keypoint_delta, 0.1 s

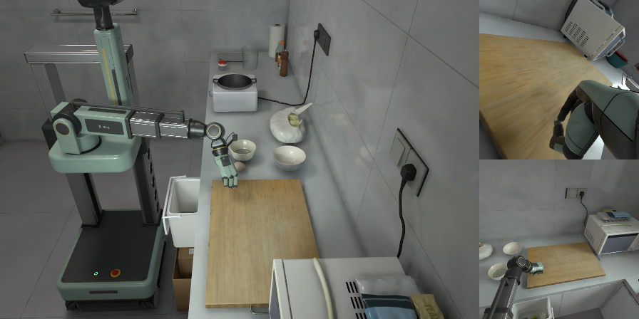R -31 952 1124, 0 100 -1, 41 -1 -91, 1, tips 18 34 106, 19 56 108, 7 43 68, -10 41 60. Camera 1003, 0 59 81, 100 -1 0

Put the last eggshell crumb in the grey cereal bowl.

R503496503503500495500500503t500501499i500497499m500500501r500500500
